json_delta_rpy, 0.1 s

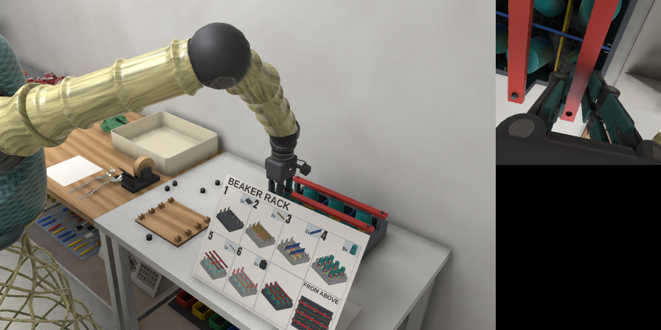R 742 -378 133, 0 0 -100, -97 -24 0, 21. Camera -37 -1252 926, 52 69 -50, 81 -59 2

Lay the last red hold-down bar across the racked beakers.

{"arm": {"position": {"x": 0.1, "y": 0.1, "z": -3.8}, "grip": 0.00}}
